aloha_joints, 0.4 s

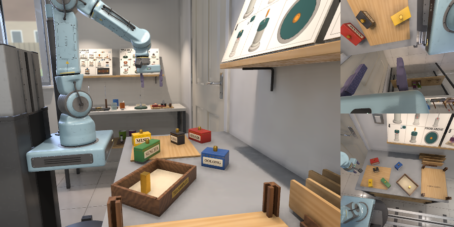R joints -36 -6 -28 128 -23 66 -98, 358 23 267, 2 -2 -100, -100 -1 -2, 72. Torso joints 445. Base. Camera 333 -955 291, 14 98 -16, 99 -15 -2
[-0.627, -0.100, -0.494, 2.236, -0.400, 1.147, -1.713, 1.00, 0.445, 0.000, 0.000, 0.000]

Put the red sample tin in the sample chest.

[-0.619, -0.106, -0.484, 2.227, -0.406, 1.163, -1.716, 1.00, 0.401, 0.000, 0.000, 0.000]
